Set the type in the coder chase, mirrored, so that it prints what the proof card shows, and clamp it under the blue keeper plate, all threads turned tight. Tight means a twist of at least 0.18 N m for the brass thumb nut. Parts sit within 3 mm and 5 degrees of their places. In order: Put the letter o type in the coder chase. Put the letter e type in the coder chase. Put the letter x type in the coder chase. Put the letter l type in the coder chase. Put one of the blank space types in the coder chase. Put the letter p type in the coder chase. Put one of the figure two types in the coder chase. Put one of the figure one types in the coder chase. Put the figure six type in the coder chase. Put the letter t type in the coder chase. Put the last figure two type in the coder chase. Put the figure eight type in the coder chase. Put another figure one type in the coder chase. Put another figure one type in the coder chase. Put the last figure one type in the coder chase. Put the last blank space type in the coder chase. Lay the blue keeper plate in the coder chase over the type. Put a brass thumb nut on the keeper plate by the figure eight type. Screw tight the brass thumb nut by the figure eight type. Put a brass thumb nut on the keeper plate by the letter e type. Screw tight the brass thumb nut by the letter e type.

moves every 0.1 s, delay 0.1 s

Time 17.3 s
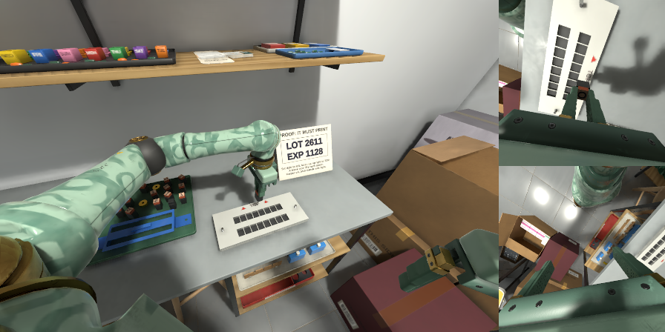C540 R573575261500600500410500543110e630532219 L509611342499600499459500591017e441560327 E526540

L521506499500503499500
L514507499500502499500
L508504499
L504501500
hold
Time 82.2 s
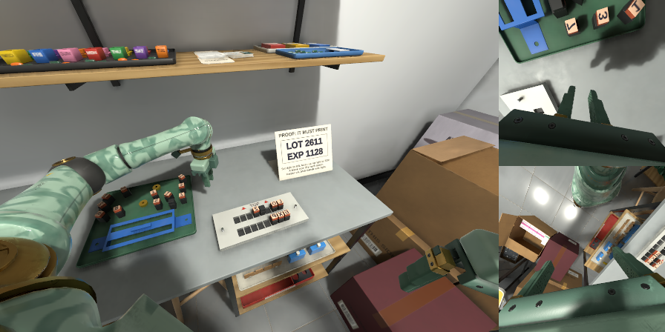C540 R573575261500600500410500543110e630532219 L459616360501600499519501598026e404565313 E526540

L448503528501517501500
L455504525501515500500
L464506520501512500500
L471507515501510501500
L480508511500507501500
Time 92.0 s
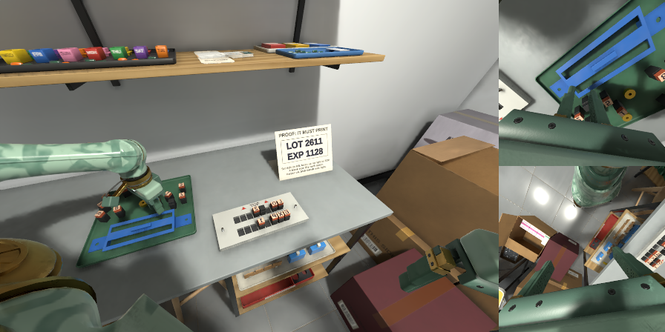C540 R573575261500600500410500543110e630532219 L425616327501600499414501550026e374536282 E526540

L437501503500485501500
L437502503500485500500
L437503503500485501500
L443504503500487501500
L450504503500489501500
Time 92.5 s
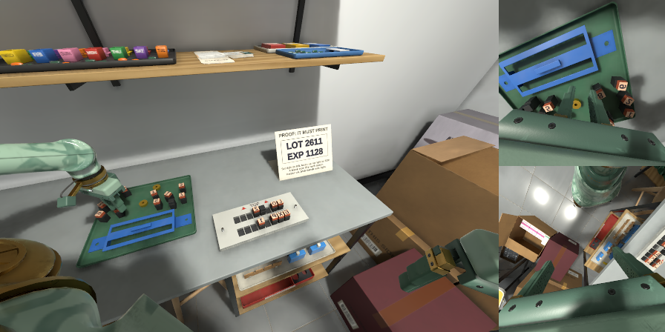C540 R573575261500600500410500543110e630532219 L392617329500600499403501525026e371527270 E526540

L460505502501491500500e498504495
L469506501501492501500
L478508501500494501500
L485509501500497501500
L491506500500498500500
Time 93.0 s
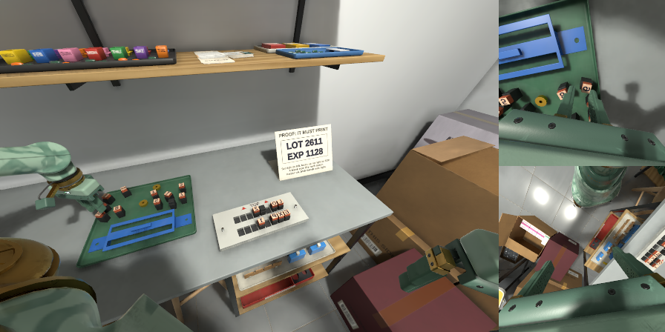C540 R573575261500600500410500543110e630532219 L372621330500600499400500509026e371528268 E526540

L495502500
hold
hold
hold
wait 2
L500504499
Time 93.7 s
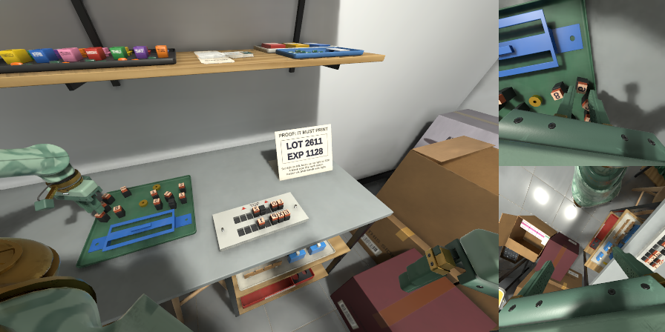C540 R573575261500600500410500543110e630532219 L370622330500600499400500507026e371529269 E526540

L500508499
L500511500
L500511500
L500509500
L500505499
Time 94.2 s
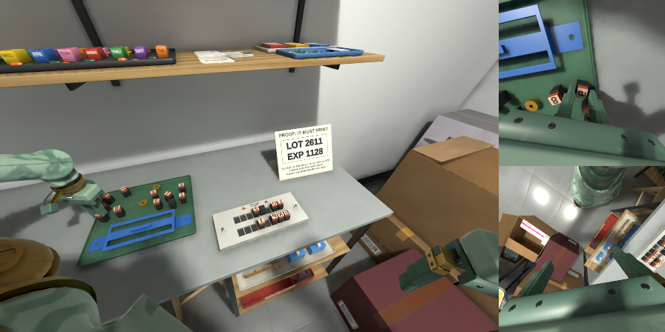C540 R573575261500600500410500543110e630532219 L370626330500600499400500507026e371530271 E526540

L500502499
L500500500500500500474
L500500500
hold
hold
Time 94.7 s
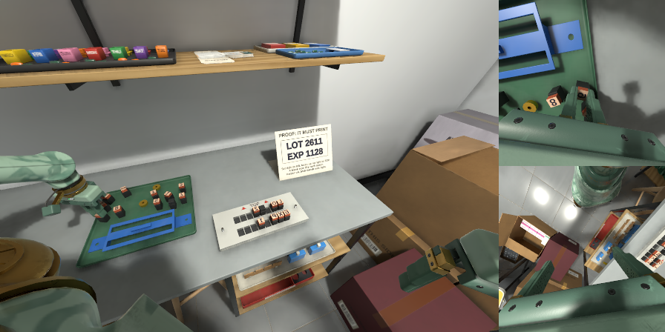C540 R573575261500600500410500543110e630532219 L370628330500600499400500507017e371531272 E526540

L500498500
L500492500
L500483499
L500472499
L501465499
L509472500500503500500
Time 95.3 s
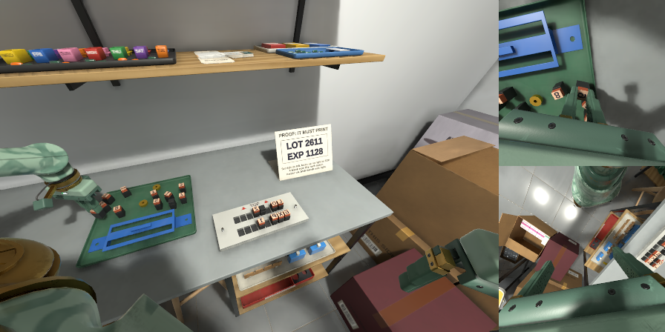C540 R573575261500600500410500543110e630532219 L370619330500600500400500507017e371528269 E526540

L520484500500505500500
L533492501500508500500
L544494501500511500500e500502503
L555494500500514500500e501506509
L562494500500516499500e502508514
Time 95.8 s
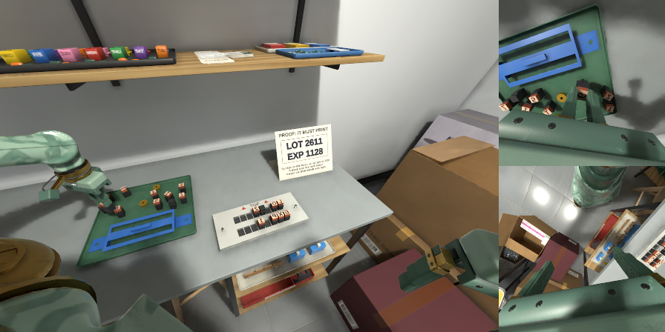C540 R573575262500600500410500543110e630532219 L385612330499600500402499521017e371525267 E526540

L565496500499516499500e503512520
L566497501499516499500
L565497501500517500500
L565497501500517500500
L566498500500516499500
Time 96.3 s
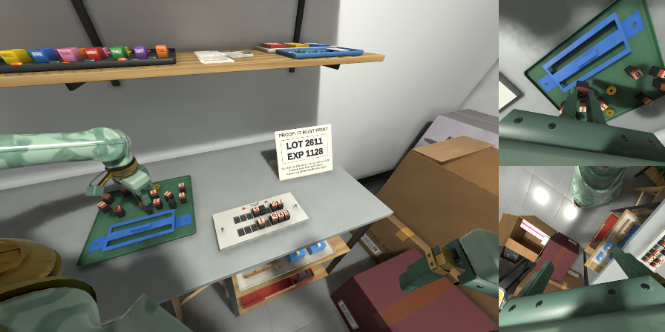C540 R573575261500600500410500543110e630532219 L419610331499600500413499549017e373532278 E526540

L566499500500516499500
L565499501500517499500
L565499501500517500500
L565500500500516500500e544535544
L566500500500516500500
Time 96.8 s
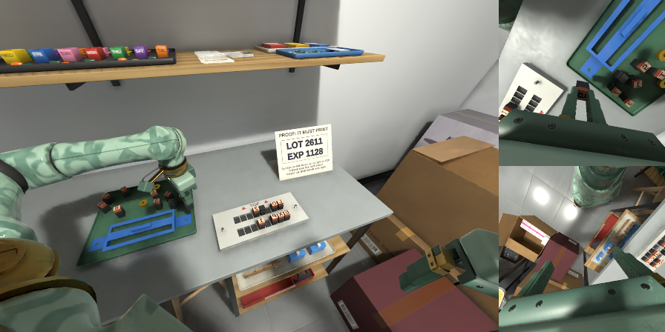C540 R573575261500600500410500543110e630532219 L453610332500600499431500573017e385553300 E526540

L566500500500517500500
L564501500500516499500
L558502500501515499500
L551503500501513499500
L541504499500510499500
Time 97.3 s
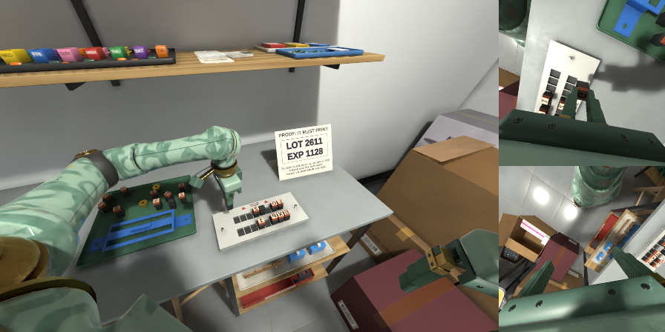C540 R573575261500600500410500543110e630532219 L486610332499600499455500589017e413564319 E526540

L532505500500508499500
L522507500500506500500
L515507500500504500500
L509505500
L504502499500501499500
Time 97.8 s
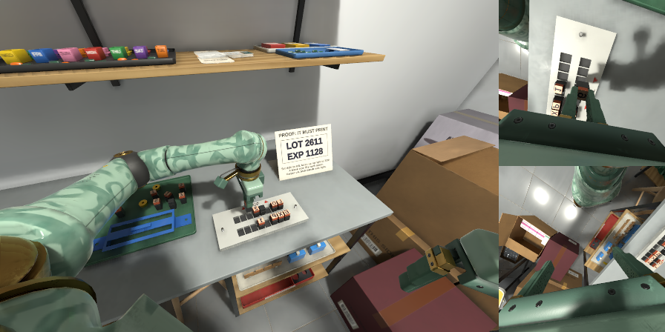C540 R573575261500600500410500543110e630532219 L499614332499600499465501594017e428568323 E526540

L501500499
hold
hold
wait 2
L499502500e501505498
L500506500
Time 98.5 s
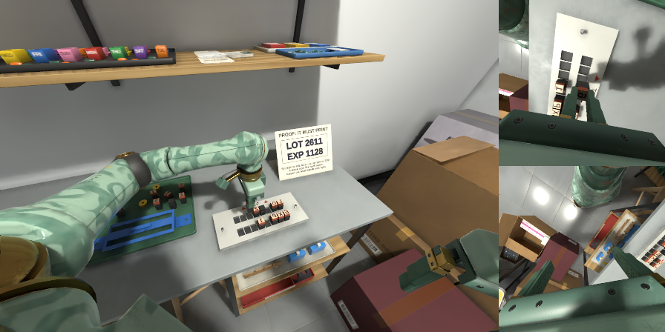C540 R573575261500600500410500543110e630532219 L500614332500600499466501594017e429569323 E526540

L500513499
L500518499501500500500
L500518500
L499514500
L500510499
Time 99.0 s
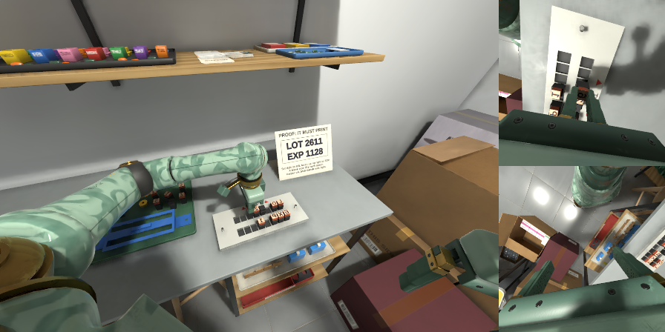C540 R573575261500600500410500543110e630532219 L500622332500600500466500594017e429574321 E526540

L500508500
L500508500
L500507500
L500504499
hold
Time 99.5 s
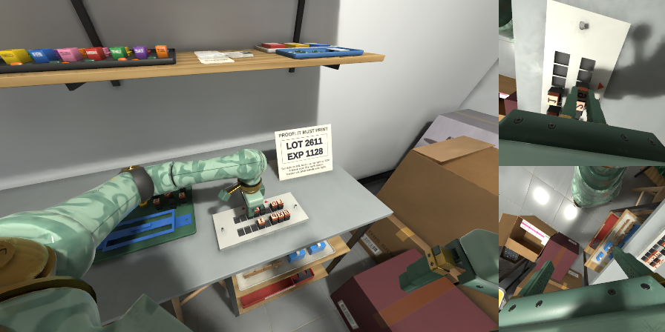C540 R573575261500600500410500543110e630532219 L500626332500600500466500594017e429577319 E526540

hold
L499500500500500500510
L499500500500500500509
L500500500
hold
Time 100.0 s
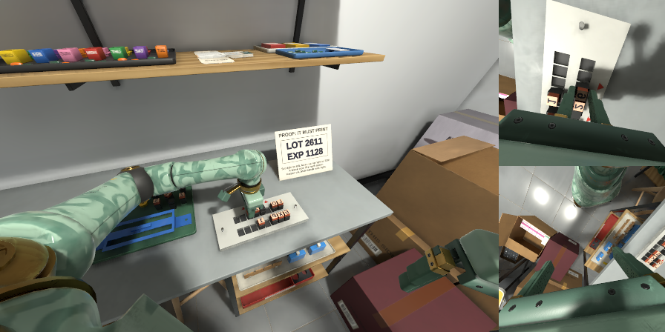C540 R573575261500600500410500543110e630532219 L500626332500600500466500594026e429577319 E526540

L500495499
L500487499
L495483501
L487484503500499500500
L476487506500498500500
L464490509499497500500e468492493
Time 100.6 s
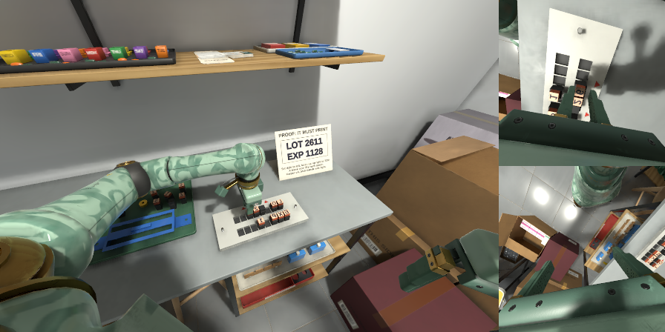C540 R573575261500600500410500543110e630532219 L498621333500600500465500594026e427573320 E526540

L454493511499497500500e460492488
L446494512500497500500e454489484
L441495513500496500500e452486480
L440496514500495500500
L440497515500495501500
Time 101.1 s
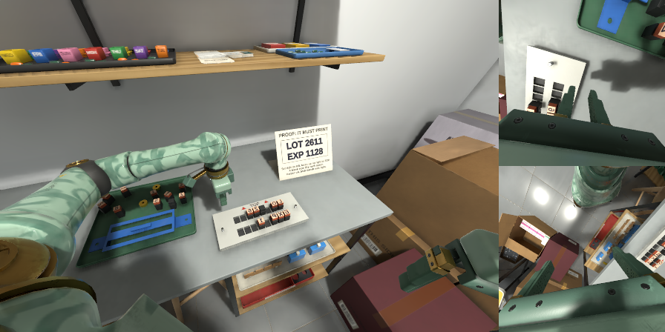C540 R573575261500600500410500543110e630532219 L473617339501600500460500592026e406567313 E526540

L440498514500496501500
L441499514500496500500
L440500515500496500500
L440501514500496501500
L440502514500495501500
